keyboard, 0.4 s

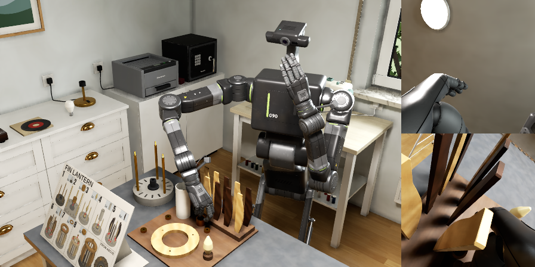R 2 980 1293, -9 98 19, 66 20 -72, 50, tips 15 14 124, 24 79 125, 6 79 125, -10 40 66, -22 39 60. L 327 432 1432, -34 -53 78, 22 76 61, 96, tips 15 12 123, 21 -106 124, 4 -106 125, -13 -107 122, -28 -104 102. Base. Camera 1885, 0 44 90, 100 0 0

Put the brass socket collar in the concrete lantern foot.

R> f5 w1 x1
